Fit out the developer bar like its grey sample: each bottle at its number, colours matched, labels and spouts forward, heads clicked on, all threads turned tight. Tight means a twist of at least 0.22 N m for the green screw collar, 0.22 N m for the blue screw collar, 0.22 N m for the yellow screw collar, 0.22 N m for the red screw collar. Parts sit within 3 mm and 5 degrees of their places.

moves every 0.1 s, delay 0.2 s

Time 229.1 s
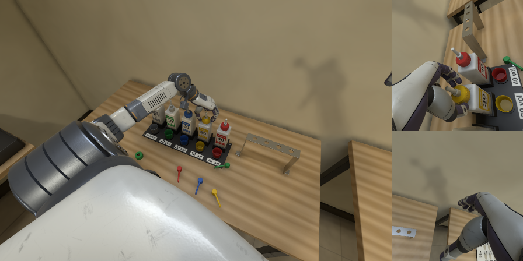C552 R605548334500600500569500572096t515488623i521606624m504606625r487607622l472604602e615528242 L512647386502600500400502492036t516476623i523425625m506425625r490459565l479461558e428604332 E544552

L501500500t504465486i498520495m499519494l501499497
Lt504470489i498517496m500515495r500500497
Lt503476492i498514497m500512497r500500497l501499498
Lt504473490i498516496m500513496l500500498
Lt503476492i498514497m500511497r500500497l500500498
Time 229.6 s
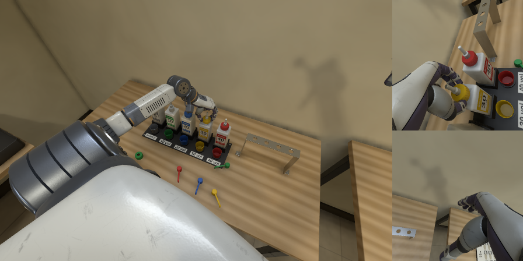C552 R605548334500600500569500572096t515488623i521606624m504606625r487607622l472604602e615528242 L512646385502600500403502477030t515473623i524428625m506428624r490459561l479460555e425605329 E544552

Ll500500498
Lr500499497l500499498
L500500500500503500500
L500501500500520500500
L500501501500535500500t504476492r499499499l500499499e517494518
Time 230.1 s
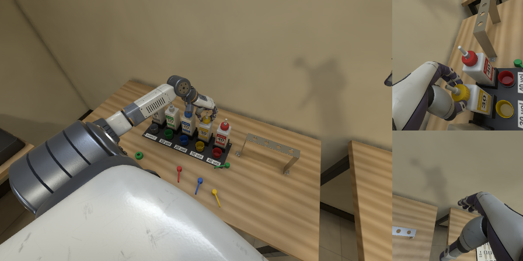C552 R605548334500600500569500572096t515488623i521606624m504606625r487607622l472604602e615528242 L512646386502600500403502478030t515473623i524428625m506428625r491459557l479459552e425605329 E544552

L500500501500527499500t502474491i499515497m500512496
L501500500500511499500t497470489i499517496m500512496r499498499
Lt494467486i499520494m500512495
Lt494465485i498521494m501513495
Lt493466485m501513495
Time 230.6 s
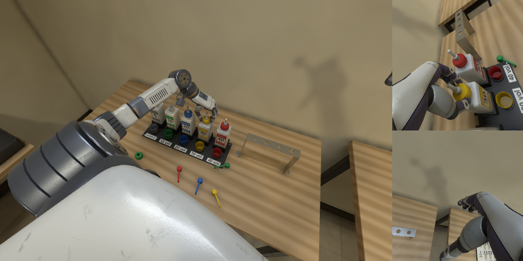C552 R605548334500600500569500572096t515488623i521606624m504606625r487607622l472604602e615528242 L511646386503600499401503513028t523473623i523427625m505431624r490457556l478458551e430603334 E544552

Lt492466485
L501501499500505500500
L500501499500516500500
L501501499500522500500t490466485
L501500500500516500500
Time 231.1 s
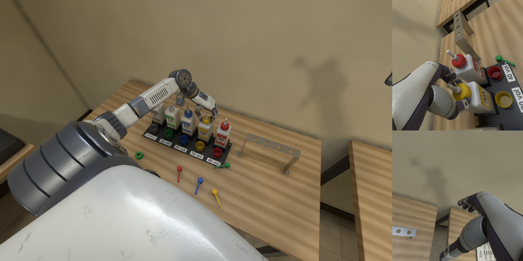C552 R605548334500600500569500572096t515488623i521606624m504606625r487607622l472604602e615528242 L512646386503600500402503517028t523472623i522427625m505431624r490457556l478458551e431603335 E544552

Lt486466485i500521494
hold
Lt483466484
Lt490476491i500514497m501508497
Lt497495499i500503500m500502500
